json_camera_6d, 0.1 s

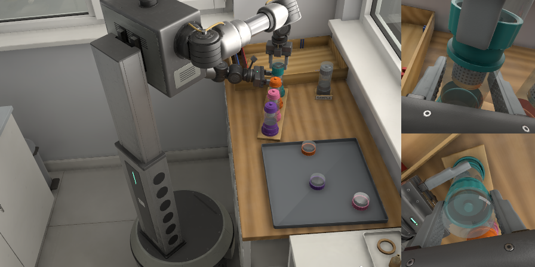R 358 -311 1967, 8 73 68, 95 14 -27, 56. L 369 -259 2012, 99 11 0, -7 68 -73, 55. Base. Camera 1305, -9 -73 -68
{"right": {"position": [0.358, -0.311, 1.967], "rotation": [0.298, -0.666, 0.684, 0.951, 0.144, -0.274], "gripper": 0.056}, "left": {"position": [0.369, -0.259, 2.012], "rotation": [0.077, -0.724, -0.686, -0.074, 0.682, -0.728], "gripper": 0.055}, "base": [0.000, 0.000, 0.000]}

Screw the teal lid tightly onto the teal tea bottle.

{"right": {"position": [0.357, -0.310, 1.967], "rotation": [-0.141, -0.668, 0.731, 0.987, -0.154, 0.050], "gripper": 0.047}, "left": {"position": [0.368, -0.260, 2.011], "rotation": [0.076, -0.724, -0.686, -0.074, 0.682, -0.728], "gripper": 0.050}, "base": [0.000, 0.000, 0.000]}
